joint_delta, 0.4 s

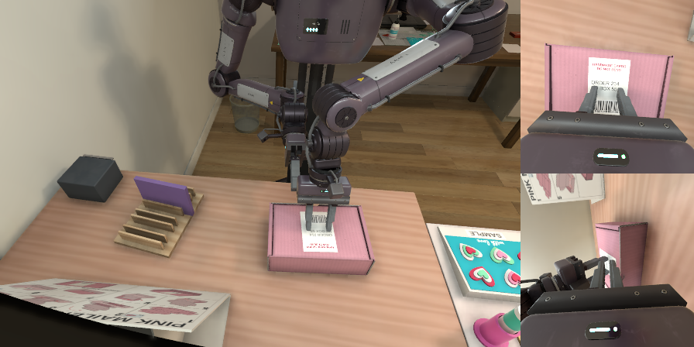R joints -5 22 -54 118 53 -34 -90, 475 -61 962, 91 7 -41, -41 -3 -91, 8. L joints 91 6 -112 75 -64 -11 -17, 570 -1 934, 31 2 -95, 6 -100 0, 36. Torso joints 806. Base. Camera 970 -86 1498, -70 -9 -71, -11 99 -2

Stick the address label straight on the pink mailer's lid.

R466592544569462482554501 L523514504559483498540500 B500500500
